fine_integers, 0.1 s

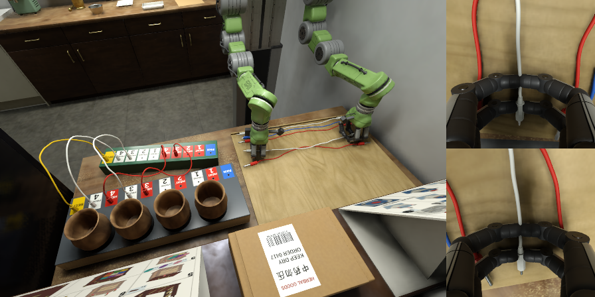R 572 -213 864, 0 0 -100, 97 -24 0, 0, tips 19 -5 128, 18 5 129, -18 10 128, -18 -10 129. L 583 196 864, 0 0 -100, -100 -8 0, 0, tips 19 4 129, 18 -6 129, -18 -10 129, -18 10 128. Base. Camera 1112 -442 1544, -66 11 -75, 21 98 -4
57239,-21303,86407,24771,19308,26,0,1892,-495,12832,1842,542,12916,-1842,982,12838,-1842,-1020,12859,58269,19607,86406,23028,-21354,28,0,1928,407,12887,1842,-585,12919,-1842,-1020,12860,-1842,982,12844,0,0,0

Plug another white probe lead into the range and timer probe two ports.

57258,-21317,87447,24765,19307,22,0,1872,1679,10971,1842,-2757,9644,-1842,-2205,9874,-1842,2234,9848,58289,19600,87449,23028,-21360,23,0,1825,-1803,10896,1842,2720,9674,-1842,2229,9924,-1842,-2315,9948,7,-8,-1
